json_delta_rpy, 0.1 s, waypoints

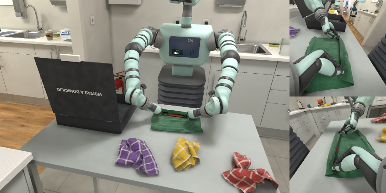R 492 -101 26, -74 0 -67, 23 94 -26, 0, tips 12 33 106, 14 43 106, 5 38 53. L 501 83 27, -74 0 -67, -23 94 25, 0, tips 13 -31 106, 15 -42 105, 6 -38 52. Base. Camera 1502 36 598, -88 -18 -43, -20 98 1

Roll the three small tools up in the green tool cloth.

{"right": {"position": {"x": -0.3, "y": 0.6, "z": 0.2}, "thumb": {"thumb_x": 2.1, "thumb_y": 20.5, "thumb_z": -7.8}, "index": {"index_x": 4.1, "index_y": -19.1, "index_z": -9.0}, "middle": {"middle_x": 0.0, "middle_y": 0.0, "middle_z": -0.1}}, "left": {"position": {"x": -0.3, "y": -0.4, "z": 0.7}, "thumb": {"thumb_x": 1.7, "thumb_y": -19.5, "thumb_z": -7.2}, "index": {"index_x": 2.4, "index_y": 15.8, "index_z": -6.7}, "middle": {"middle_x": 0.0, "middle_y": 0.0, "middle_z": -0.1}}, "base": {"forward": 0.4, "left": -0.3, "turn_left": 0.0}}
